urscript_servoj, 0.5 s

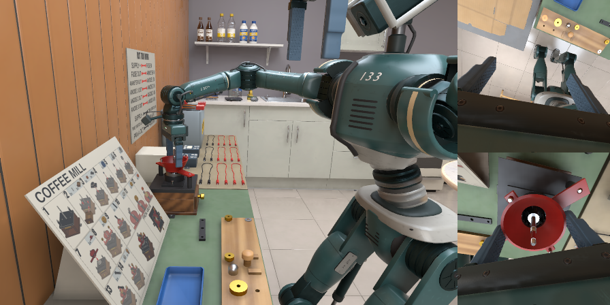R joints 99 46 -110 77 -81 78 12, 543 -316 924, 0 0 -100, 29 -96 0, 90. L joints 145 53 -104 101 -51 113 -128, 350 261 1248, 0 0 -100, 0 -100 0, 110. Torso joints 389. Base. Camera 533 688 1224, -16 -95 -26, -99 16 3
servoj([1.7246, 0.8078, -1.9254, 1.3472, -1.4097, 1.3626, 0.2057]) # right
rq_move(46) # right
servoj([2.5304, 0.9240, -1.8178, 1.7586, -0.8925, 1.9739, -2.2364]) # left
rq_move(0) # left
set_torso([0.389])
set_base([0.000, 0.000, 0.0000])

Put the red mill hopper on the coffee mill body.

servoj([1.7134, 0.8065, -1.9260, 1.3436, -1.4129, 1.3515, 0.2041]) # right
rq_move(21) # right
